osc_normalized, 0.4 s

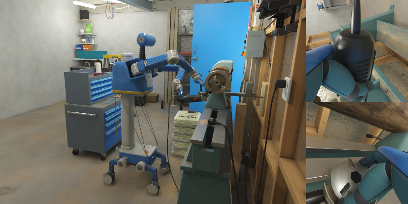R 647 27 989, 26 6 -96, 66 -74 13, 96, tips 23 -16 122, 19 108 123, 2 99 126. L 501 25 904, 81 -1 -58, 5 100 5, 36, tips 28 -25 123, 20 -75 126, 9 -78 125. Base. Camera 837 -1998 1373, -31 92 -24, 95 32 1

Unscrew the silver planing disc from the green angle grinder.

[-0.006, -0.019, -0.005, -0.126, 0.052, 0.417, -0.80, -0.056, 0.001, -0.006, -0.003, -0.008, -0.002, 0.011, 0.010, -0.003, 0.000, -0.008, 0.001, 0.000, 0.000, 0.000, 0.56, 0.000, 0.000, 0.000, 0.000, 0.000, 0.000, 0.000, 0.000, 0.000, 0.000, 0.000, 0.000]
